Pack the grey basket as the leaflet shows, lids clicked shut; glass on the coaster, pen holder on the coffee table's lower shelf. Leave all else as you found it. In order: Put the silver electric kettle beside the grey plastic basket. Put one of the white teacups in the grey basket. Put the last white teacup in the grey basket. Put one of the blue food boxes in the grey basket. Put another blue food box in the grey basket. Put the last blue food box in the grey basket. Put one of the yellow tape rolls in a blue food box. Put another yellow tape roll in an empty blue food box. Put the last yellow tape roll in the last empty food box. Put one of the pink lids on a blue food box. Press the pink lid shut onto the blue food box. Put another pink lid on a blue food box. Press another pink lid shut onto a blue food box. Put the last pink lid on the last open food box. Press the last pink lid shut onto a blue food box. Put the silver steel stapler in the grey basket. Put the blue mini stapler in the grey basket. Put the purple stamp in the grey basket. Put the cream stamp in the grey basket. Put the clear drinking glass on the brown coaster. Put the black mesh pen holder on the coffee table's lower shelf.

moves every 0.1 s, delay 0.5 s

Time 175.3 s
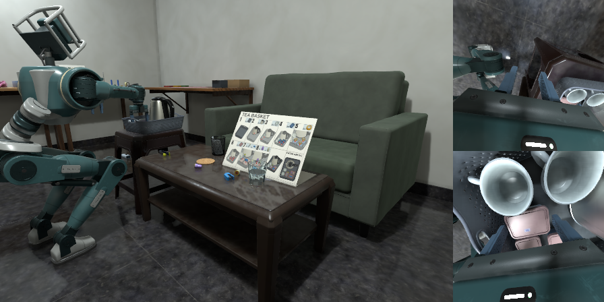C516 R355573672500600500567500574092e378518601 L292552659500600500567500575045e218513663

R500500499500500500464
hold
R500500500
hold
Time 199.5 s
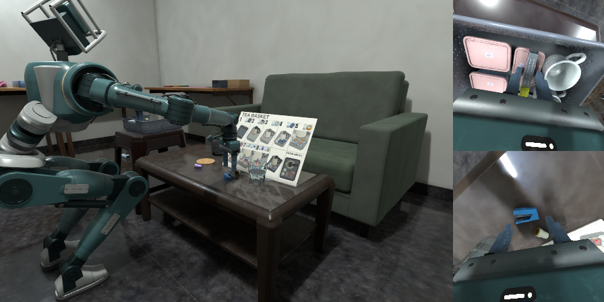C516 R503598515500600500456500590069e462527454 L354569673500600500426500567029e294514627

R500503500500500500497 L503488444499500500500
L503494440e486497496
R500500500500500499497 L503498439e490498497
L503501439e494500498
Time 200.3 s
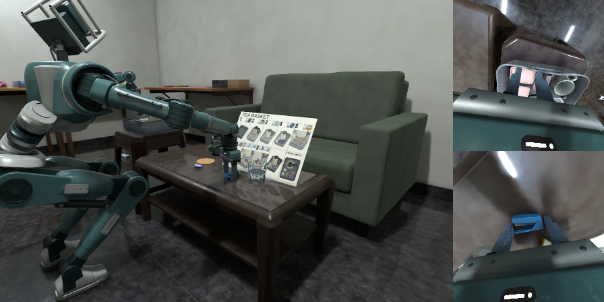C516 R503608514500600500455500589060e461530456 L356551642500600501426500567029e284509625

L502503474
L501501487
L501500496
hold
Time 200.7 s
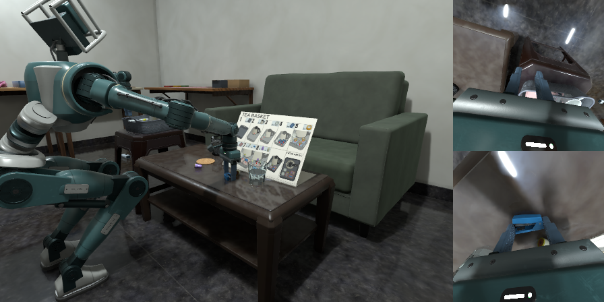C516 R503608514500600500455500589056e461530456 L357551617500600501426500567029e283508624

L500501500
hold
L500500500
L501499499500500500507
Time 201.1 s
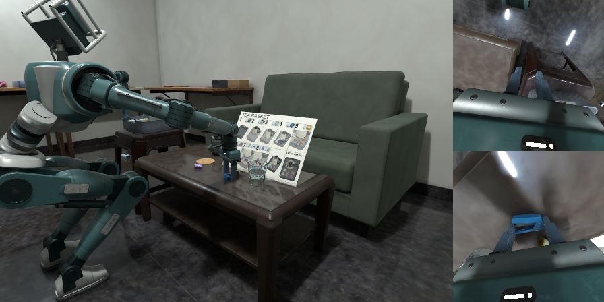C516 R503608514500600500455500589056e461530456 L358552607500600500426500567029e285508625

R498493502 L509498495498500498500
R494484504500502501500 L519496488495500495500
R482480510499505503500 L532493480489501489500
R468480518498508505500 L543491472484502483500
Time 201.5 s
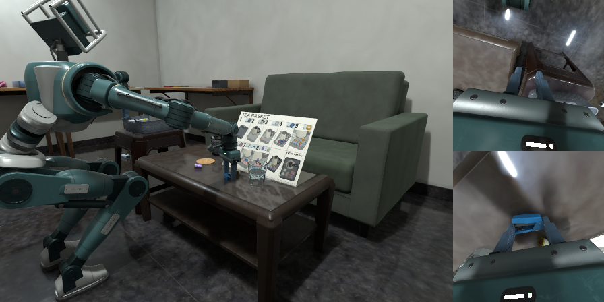C516 R503608514500600500455500589056e461530456 L358552607500600500426500567029e285508625

R458478525497512507500 L550489467480502478500e510508502
R453476527497515509500 L554486464477502474500e509512501
R451475528497517511500 L552485467478501476500e512515501
R450476528497518513500 L545486471481501481500
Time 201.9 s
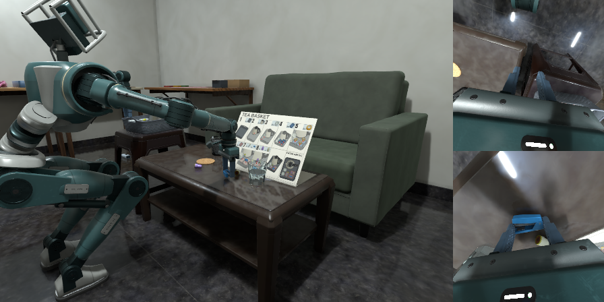C516 R501603515499600500457500590056e461529455 L364551603506600494426509567036e288509626

R450475530498520513500 L534490478487501487500
R450475530499521514500 L522494486493500492500
R450474530501522514500 L512496493497500496500
R450474530502523514500 L504499498499500498500
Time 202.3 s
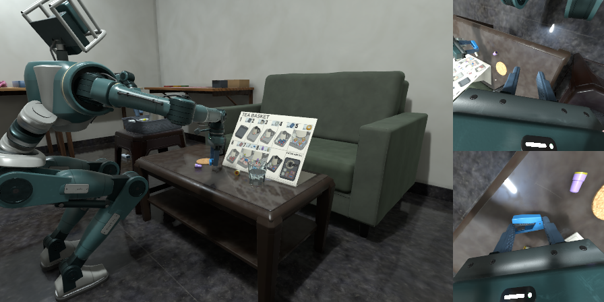C516 R482593526488599497475500597056e462527458 L386546589537586464438551559036e293512627

R451475531503522515500
R452475532504522514500 L499500500
R452474532504521513500e501500505
R452473532505520512500e501500505
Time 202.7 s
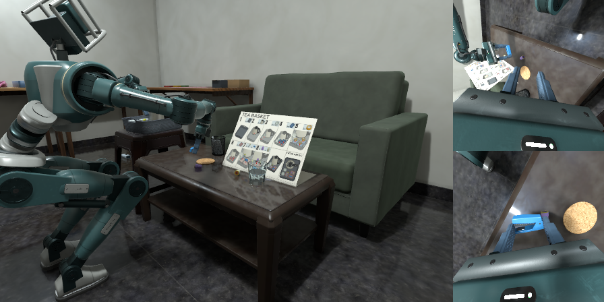C516 R460582539468595502506500600056e463527464 L399542581550571451449570550036e300518627

R453473532506519511500 L500500500
R454474531506517510500
R458477529506515508500
R464479525505512506500
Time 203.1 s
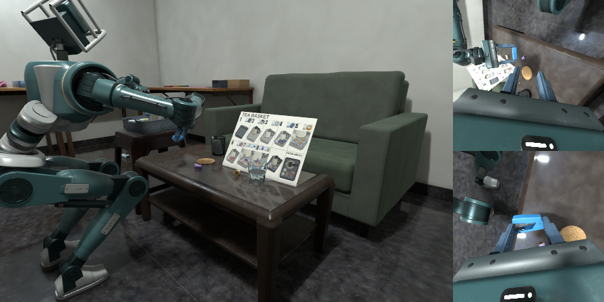C516 R438571553453586520539500592056e462529467 L399542581551571450449571549036e300518627

R473484518503507504500
R482490512502504502500
R491495507
hold
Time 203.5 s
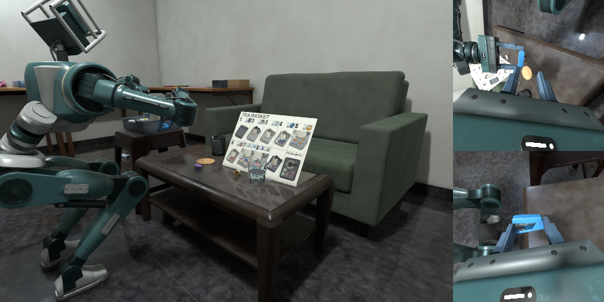C516 R417559567448575540562501578056e462530472 L399541581551571450449571549036e301519627

R500500500
hold
L501501500
L505506496
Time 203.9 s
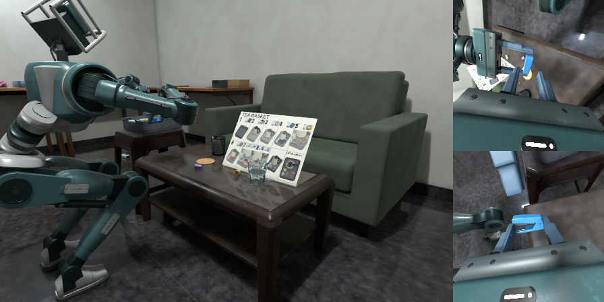C516 R406553574449571549570500572056e462530479 L399542581550571450449571549036e301519627

L510513492
L512515490
L511514491e511503500
L510513491
L509512492
L505508495
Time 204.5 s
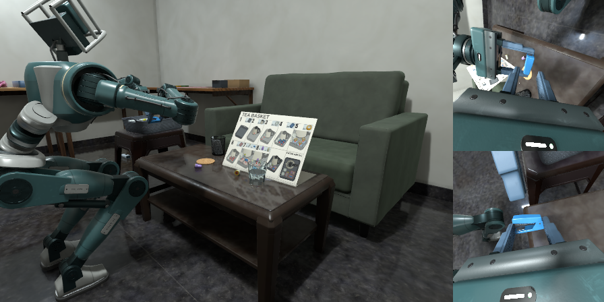C516 R406553574449571549570500572056e462530480 L400543580550571450449571549036e301519627

hold
L500500499
L500500500500500500497
L500500500
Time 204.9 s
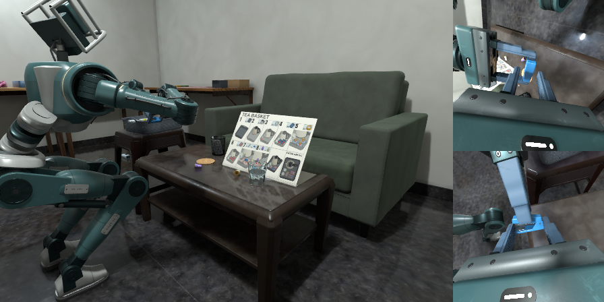C516 R406553574449571549570500572056e462530480 L405549576550571450449571550036e307521627

hold
L500500500500500500497
hold
L500500500500500500497
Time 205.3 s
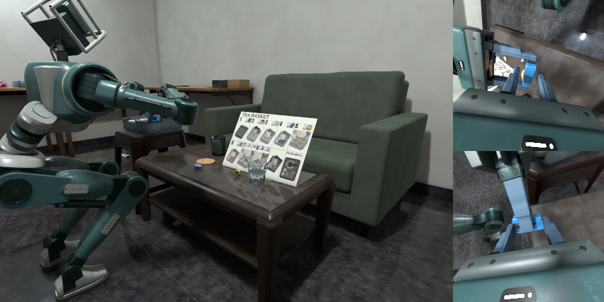C516 R406553574449571549570500572056e462530480 L407551574551571450449571549036e308522627

hold
L500500500500500500497
hold
L500500500500500500497
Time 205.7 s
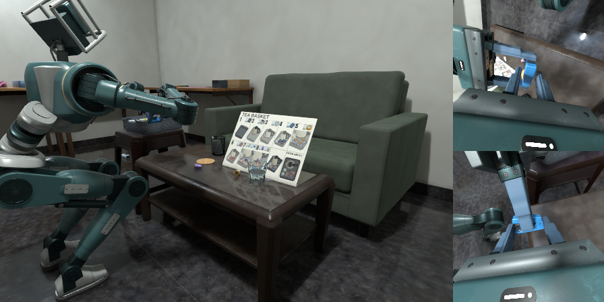C516 R406553574449571549570500572056e462530480 L407551574551571450449571549030e308522627

hold
L500500500500500500497
hold
L500499500500500500497
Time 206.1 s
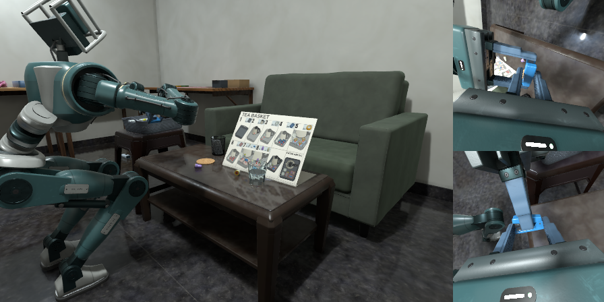C516 R406553574449571549570500572056e462530480 L407551574551571450449571549024e308522627

hold
hold
R500500500500501500500
hold
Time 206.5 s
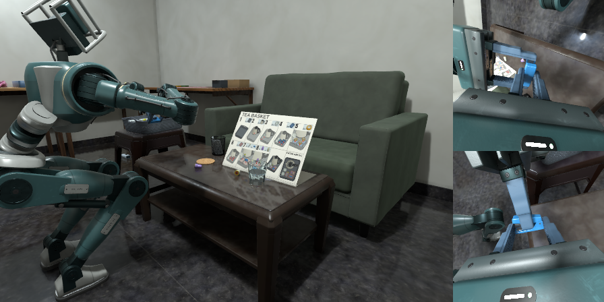C516 R406553574449571549570500572056e462530480 L407551574550571450449571549018e308522627

hold
R500501500500500500510
hold
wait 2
R501499500
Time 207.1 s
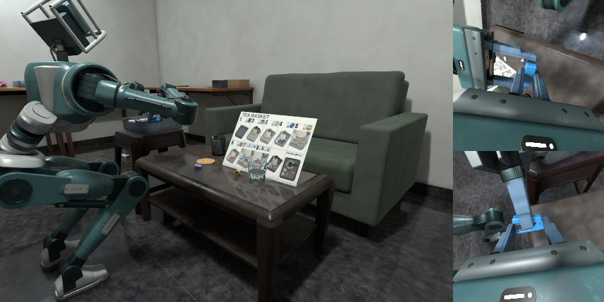C516 R406553574450571549570500571056e462530479 L406551574550571450449571549018e308522627

R505493495
R511486490500500500497
R515482486
R518484485499503499497
R524502487496514497500
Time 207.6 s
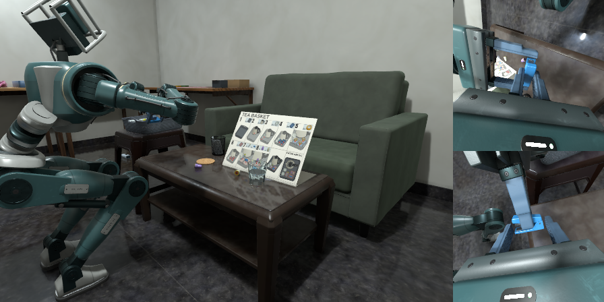C516 R406553574450571549570500571066e462530479 L407551574550571450449571549018e308522627

R531523491493527495497 L499500501
R533533492490535495500 L496499510501496501500
R532531491489538495497 L492497521502492503500
R529528490488538497500 L486495536504484506500
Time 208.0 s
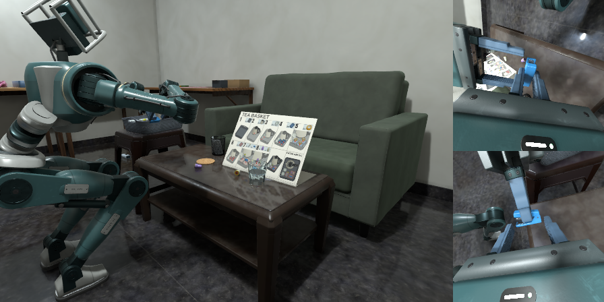C516 R410548571450571550570500571063e463528475 L407551574550571450449571549018e308522627

R528526490487539499497 L481494548506476509500
R526525490487539500500 L478494555507470513500
R524525490487539502497e499504518 L476495558506465516500e483478499
R522525489488539504500e499503517 L476495557505463517500e490479499
